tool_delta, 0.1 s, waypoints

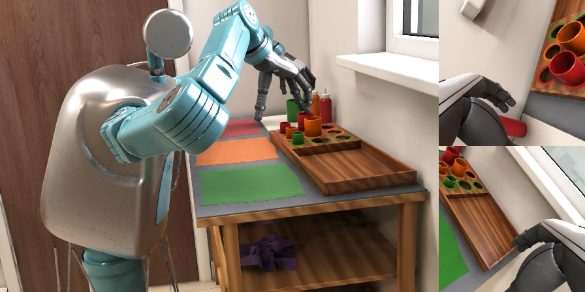R 115 224 1010, 0 100 0, 88 0 47, 96, tips 15 -12 123, 21 106 124, 4 106 125. L 242 298 1641, 8 98 16, -91 0 42, 72, tips 15 -3 124, 21 -90 126, 4 -91 126. Base. Camera 442, -2 28 96, 100 9 0

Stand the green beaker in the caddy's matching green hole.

R500500500500500501500 L449524513499504498501t500500500i500500500m500500500 B500500500
